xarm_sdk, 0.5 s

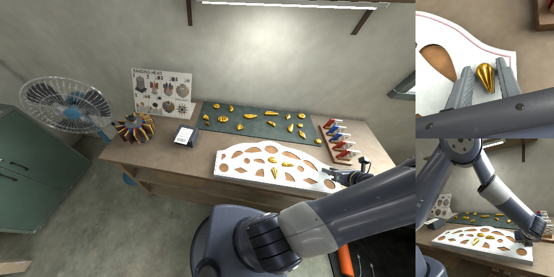R 440 -384 44, 65 17 -74, 26 -97 1, 32. Base. Camera 14 166 707, 60 12 -79, 19 -98 0
arm.set_servo_cartesian([440.1, -384.4, 43.8, 179.4, -42.2, 15.2])
arm.set_gripper_position(248)
base.move(0.0, 0.0, 0.0)

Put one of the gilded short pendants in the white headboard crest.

arm.set_servo_cartesian([440.1, -383.2, 57.7, 179.5, -42.1, 15.2])
arm.set_gripper_position(251)
